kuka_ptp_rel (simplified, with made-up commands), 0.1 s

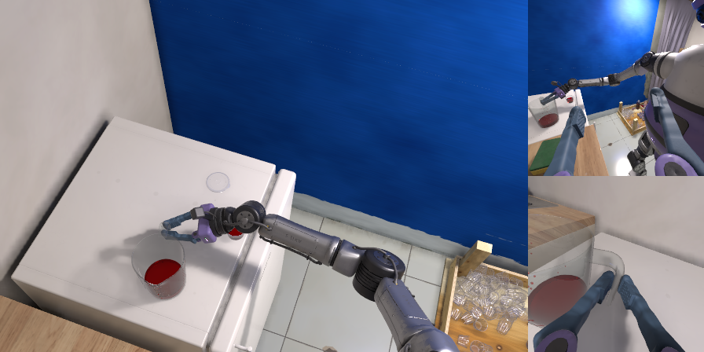R joints 29 49 -18 69 -82 32 -46, 676 -481 93, 89 31 -34, 31 -95 -7, 9. L joints 56 29 -36 94 -45 79 -38, 430 51 352, -44 -90 -7, -87 40 29, 100. Torso joints 266. Camera 299 10 1271, 15 -51 -84, -94 -33 3

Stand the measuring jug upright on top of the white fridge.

R: PTP_REL {A1 -0.05, A2 -0.01, A3 -0.01, A4 0.05, A5 -0.11, A6 -0.16, A7 -0.10}
R: GRIP(29.7)
